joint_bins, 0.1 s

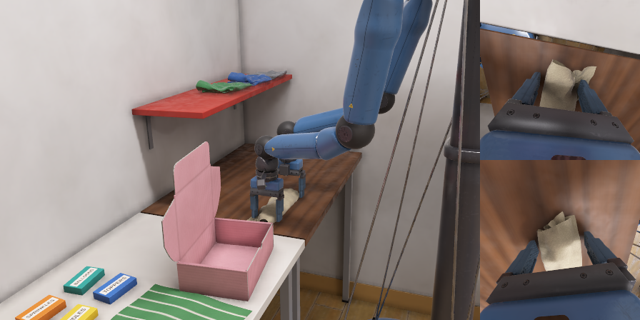R joints -22 10 66 0 -76 -74, 455 -67 23, 0 1 -100, -100 -10 0, 90. L joints -14 3 76 -3 -80 -70, 431 144 24, 0 6 -100, 99 10 1, 74. Torso joints 841. Base. Camera -203 1314 642, 50 -81 -31, -86 -51 -5

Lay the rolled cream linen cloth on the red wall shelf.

128 129 126 128 129 128 245 128 128 126 128 129 128 200 128 128 128 128
